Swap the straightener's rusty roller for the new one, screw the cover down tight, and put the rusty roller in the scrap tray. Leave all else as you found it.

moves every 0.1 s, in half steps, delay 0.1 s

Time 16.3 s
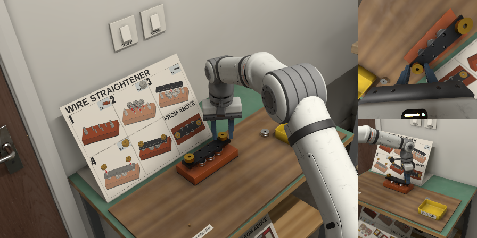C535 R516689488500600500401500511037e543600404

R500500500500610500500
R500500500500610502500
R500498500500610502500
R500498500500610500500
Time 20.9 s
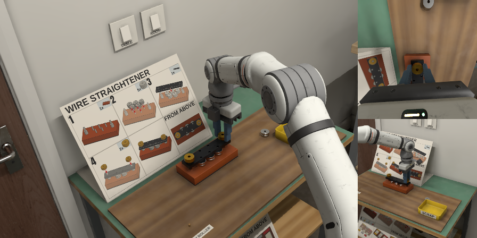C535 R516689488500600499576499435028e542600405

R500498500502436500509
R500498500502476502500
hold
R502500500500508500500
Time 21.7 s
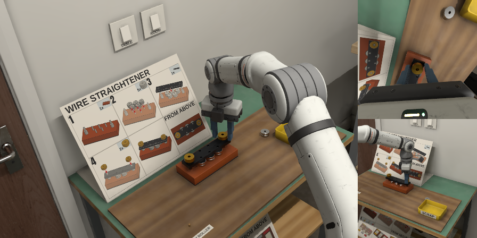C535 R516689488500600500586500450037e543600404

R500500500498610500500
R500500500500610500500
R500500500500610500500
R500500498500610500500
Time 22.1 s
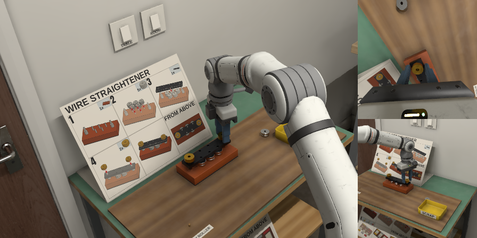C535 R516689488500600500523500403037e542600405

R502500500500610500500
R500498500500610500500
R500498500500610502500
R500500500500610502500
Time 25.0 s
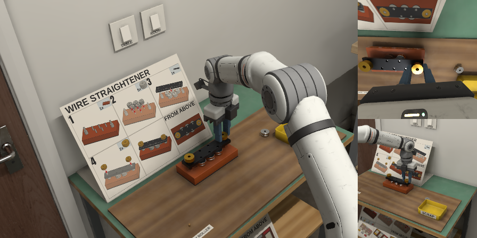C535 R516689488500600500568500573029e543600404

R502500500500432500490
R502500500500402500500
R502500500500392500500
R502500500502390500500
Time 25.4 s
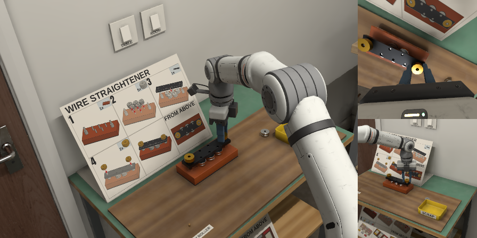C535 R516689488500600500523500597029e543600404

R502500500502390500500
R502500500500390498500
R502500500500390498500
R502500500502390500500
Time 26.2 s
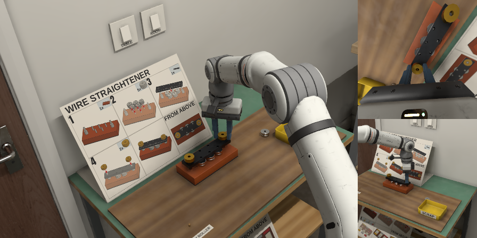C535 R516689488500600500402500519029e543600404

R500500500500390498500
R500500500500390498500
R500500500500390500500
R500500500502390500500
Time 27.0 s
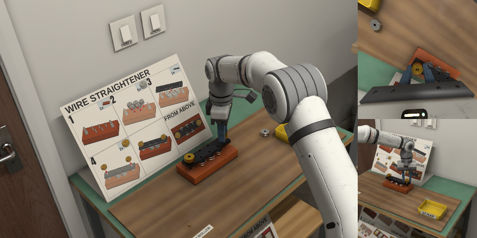C535 R516689488500600500485500401029e543600404

R500500500502390500500
R500500500502390500500
R500500500502390500500
R500500500502390500500
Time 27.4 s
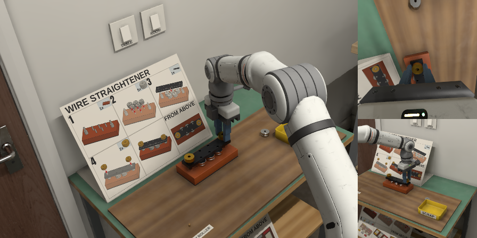C535 R516689488500600499561500421029e543600405

R500500500502390500500
R500500500500414500510
R500500500500456500508
hold
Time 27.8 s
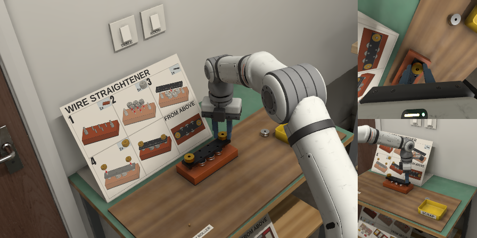C535 R516689488500600499597500477030e542600405

hold
R500500500500526500500
R500500500500568500500
R500500500500598500500
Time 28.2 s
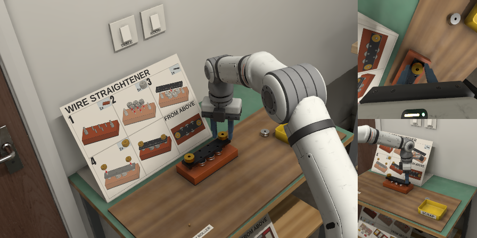C535 R516689488500600500594500466037e542600405

R500498500500608500500
R500498500500610500500
R500500500500610500500
R500500500500610500500
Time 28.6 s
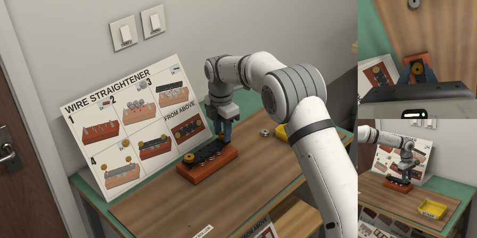C535 R516689488500600500542500409037e542600404

R500500500500610500500
R500500500500610502500
R500500500500610502500
R502498500500610500500
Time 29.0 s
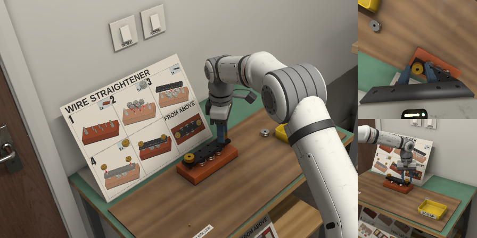C535 R516689488500600500464500407037e543600404

R502498500500610500500
R500500498500610500500
R500500498498610500500
R500500500498608502500
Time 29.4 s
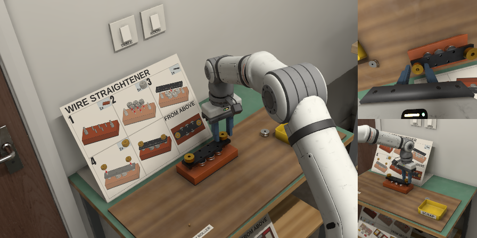C535 R516689488500600500408500462037e543600404

R500500502500608502500
R500500500500610500500
R500500500500610500500
R500500500500610500500
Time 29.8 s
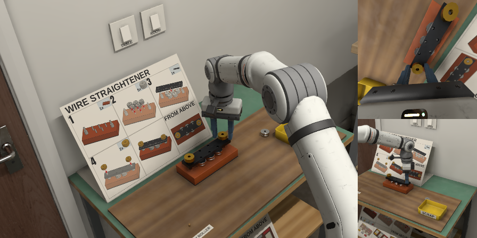C535 R516689488500600500408500540037e543600404

R500498500500610500500
R500498498500610500500
R500500500500610502500
R500500500500610502500
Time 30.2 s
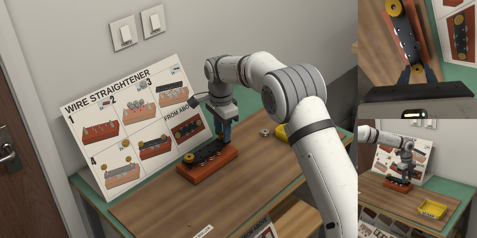C535 R516689488500600500465500594037e542600404

R500500500500610500500
R500500500500610500500
R500500500500610500500
R502500500500586500500
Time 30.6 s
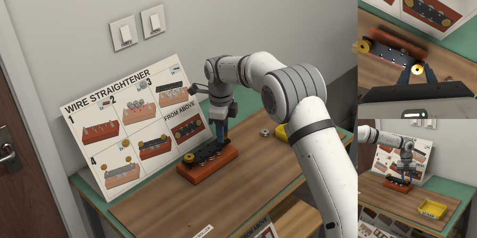C535 R516689488500600500544500590037e542600404

R500500500500542500500
hold
hold
R500498500500500500485
hold
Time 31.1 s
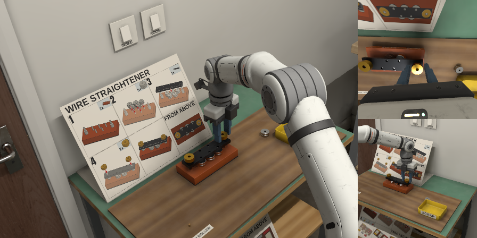C535 R516689488500600500568500574037e542600404

hold
hold
R502500500500492500500
R502500500500456500500
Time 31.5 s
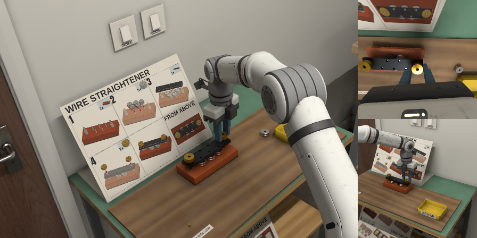C535 R516689488500600500568500573029e542600404

R502500500500414500500
R502500500500394500490
R502500500500390500500
R502500500500390500500
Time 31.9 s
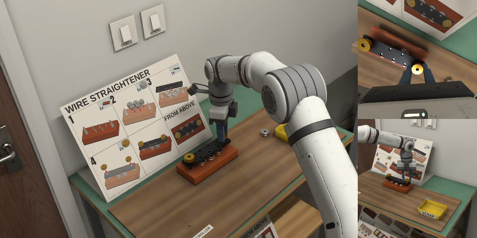C535 R516689488500600500523500597029e543600404

R502500500500390500500
R502500500500388500500
R502500500500388500500
R502500500502390500500
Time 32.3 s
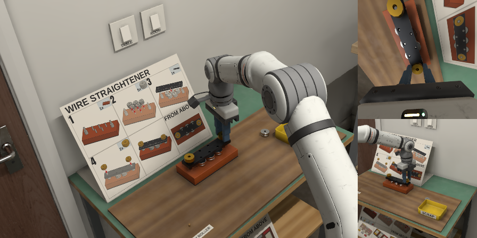C535 R516689488500600500445500584029e543600404

R502500500502390500500
R500500500500390500500
R500500500500390500500
R500500500502390500500
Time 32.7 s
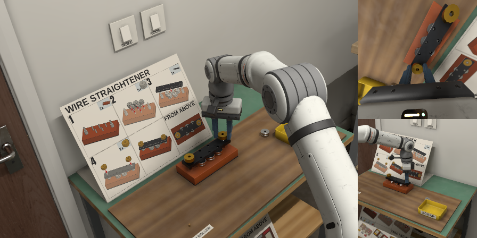C535 R516688488500600500402500519029e543600404

R500500500502390500500
R500500500500390500500
R500500500500390498500
R500500500502390498500
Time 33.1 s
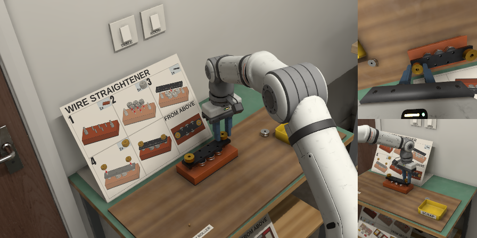C535 R516688488499600500419499442029e543600404

R500500500502390500500
R500500500502390500500
R500500500502390500500
R500500500502390500500
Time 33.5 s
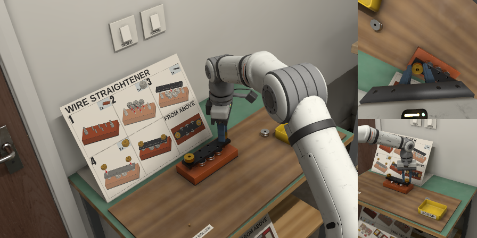C535 R516688488500600500485500401029e543600404

R500500500502390500500
R500500500502390500500
R500500500502390500500
R500500500502390500500
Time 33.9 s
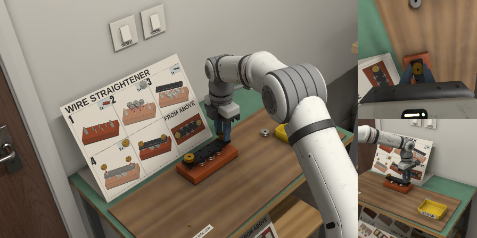C535 R516688488500600499561500421029e543600405

R500500500500398500500
R500496500500436500500
R500492500500476500500
R500490500
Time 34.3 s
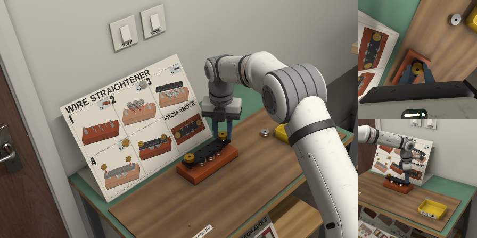C535 R516688488500600500597500477029e543600404

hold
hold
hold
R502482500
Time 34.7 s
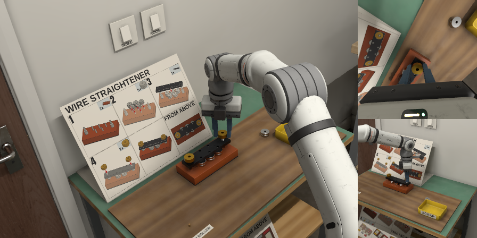C535 R516687488500600500598500478029e543599404

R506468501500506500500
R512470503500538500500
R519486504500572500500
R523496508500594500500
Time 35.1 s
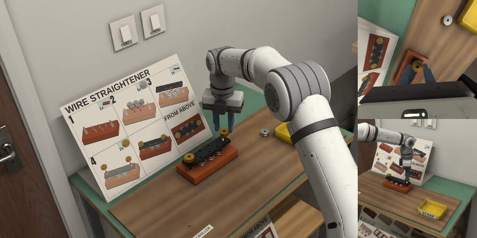C535 R517682489500600500592500461030e544598403

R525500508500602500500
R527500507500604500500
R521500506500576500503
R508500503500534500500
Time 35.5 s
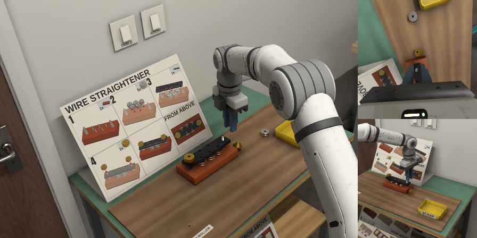C535 R523682490500600500543500410019e546598404

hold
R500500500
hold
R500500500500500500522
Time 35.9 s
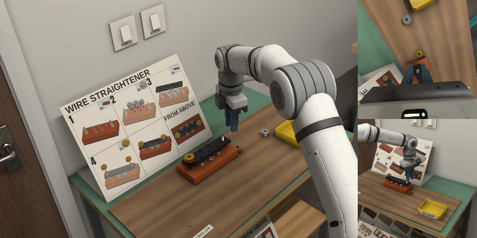C535 R523682491500600500536500407022e546598404

hold
hold
hold
hold
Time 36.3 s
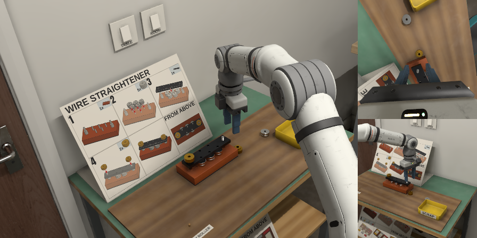C535 R523682491500600500536500407044e546598404

hold
R506492501502510498500
R512484503501526494500
R525486508501554486500
R535496510500580480500
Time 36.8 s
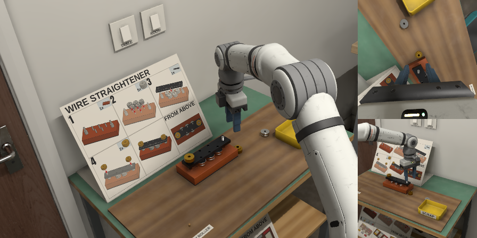C535 R525680491503600501523500403044e546598404

R529502507501596486500
R516500502502604496500
R510498501500606502500
R508500503500606504500
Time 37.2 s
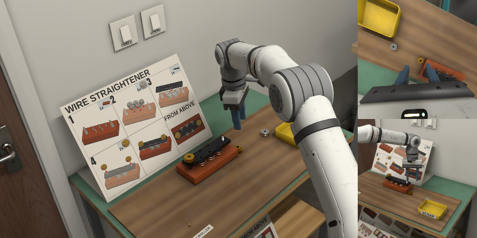C535 R530680492510599495454500411044e546601407

R508500503502606502500
R508500501498606500500
R508500497485596495500
R505500493469582495500
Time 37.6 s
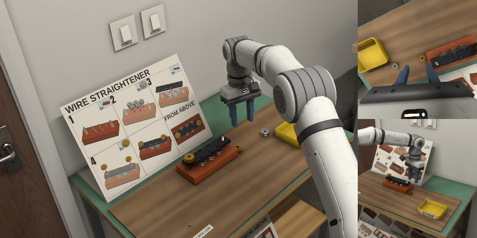C535 R532680493503599489405500469044e549604409

R501500492462574498500
R499498492462570502500
R497496494463566508500
R497496494465562512500
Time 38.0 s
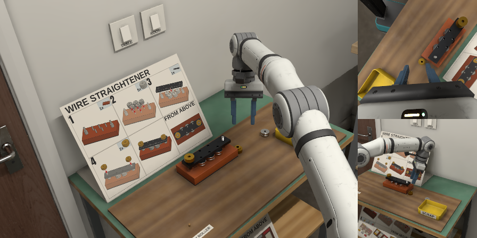C535 R532680491492593465403500522044e551621419

R498498496469560513500
R496496496473558515500
R492496499476554519500
R492496503478552520500
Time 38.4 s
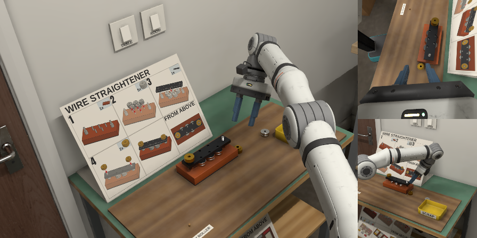C535 R531679491465582455421500562044e558634425

R494500505482546520500
R498506504488538517500
R500532504495522509500
R500556502498508502500
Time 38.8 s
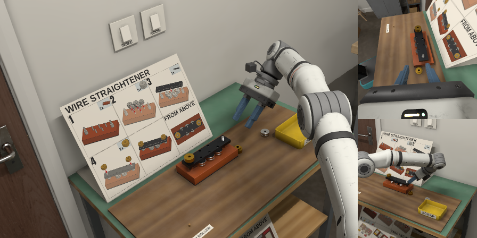C535 R530680492442571460444500583044e565627423

R498568500
R500568500
R502558500
R502546500
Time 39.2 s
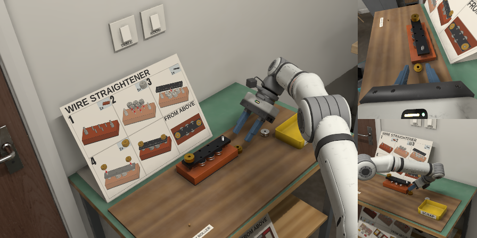C535 R530694492441571461445500583044e565630424

R500526500
hold
hold
hold
hold
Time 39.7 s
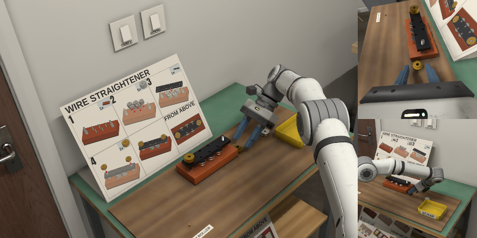C535 R530699492441571461445500583044e565633425

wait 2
R493506495
R487512491
R483516488
R483516488
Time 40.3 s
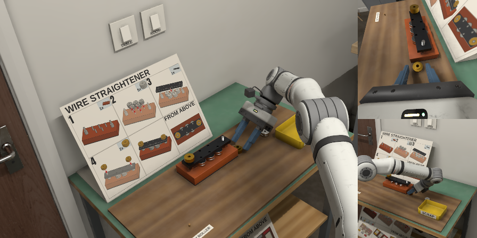C535 R528700490441571461445500583044e565632425

R487514493
R494510499
R500506500
hold
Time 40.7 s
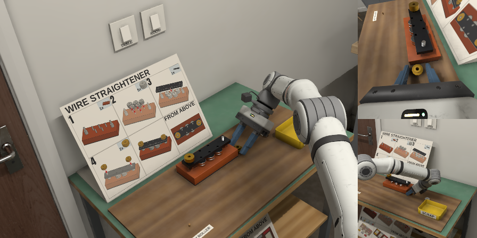C535 R526703489441571461445500583044e563631424

R500500500
R500500500500500500476
hold
hold
hold
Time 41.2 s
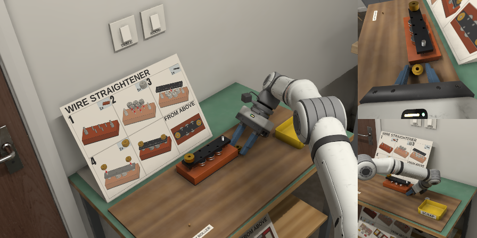C535 R526703489441571461445500583038e563631424

hold
hold
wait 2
R500482500
R500460500
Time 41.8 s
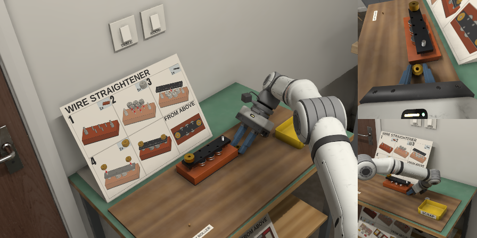C535 R526703489441571461445500583029e563631424

R502430496
R503414494502500500500
R509432489507498489500
R515464488514494478500
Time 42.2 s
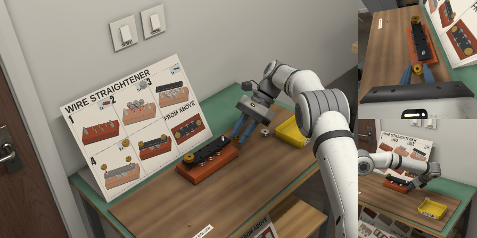C535 R526691489441571461445500583029e564624422

R513486491519494470500
R514494495523494466500
R514498495527492465500
R514500495527492465500
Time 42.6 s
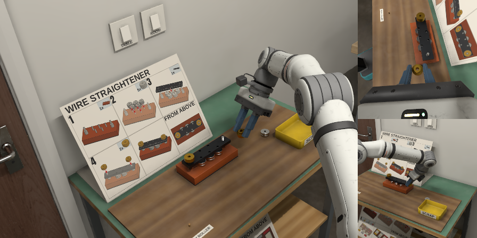C535 R529686487458586469442500581029e560611415

R514498495527492467500
R516498496527494467500
R516498494527494467500
R515500492527494467500
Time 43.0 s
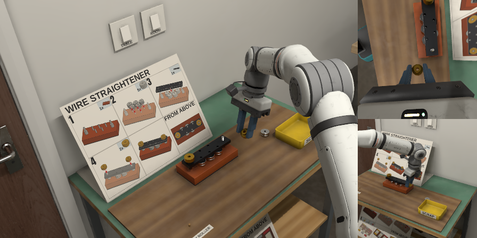C535 R532686486482597486437499578029e555599407

R513498493527492467500
R516498494527492467500
R516498494529494467500
R516500494529494469500
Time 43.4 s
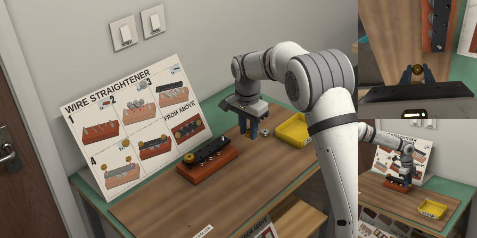C535 R535686484506600506433500574029e551590398

R514498495529494469500
R514498497529494469500
R512500497529494469500
R512500499529492471500
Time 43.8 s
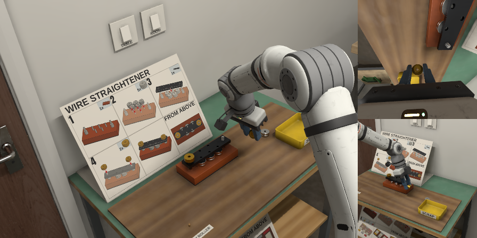C535 R538686483527592527429500571029e547585391

R512500499531492471500
R510500497529494473500
R509512493522496480500
R509528489515496486500
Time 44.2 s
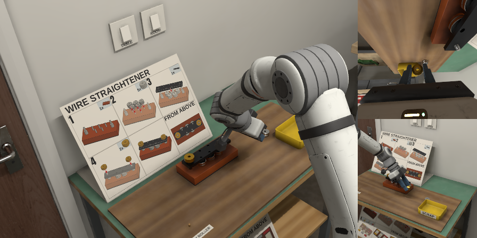C535 R541686483543577548426500567029e543583387

R509546491
R504558496
R500558500
R500546500
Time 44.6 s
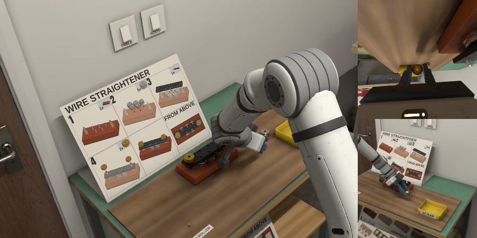C535 R542695481546571553425500566029e540586391

R500524498
hold
hold
hold
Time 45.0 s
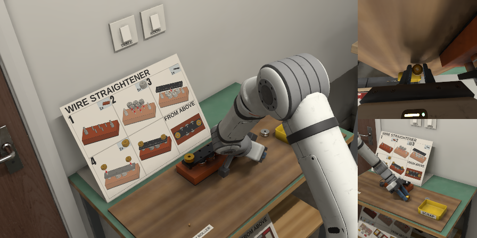C535 R542701481546571553424500566029e539590394

R502500500
R502504500
R500506500
R500508500
R500506500
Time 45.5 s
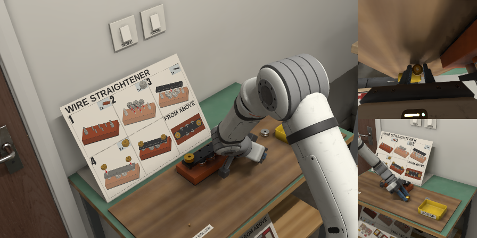C535 R542702481546571553425500566029e539590394

R500506500
R500506500500500500515
hold
R500500500
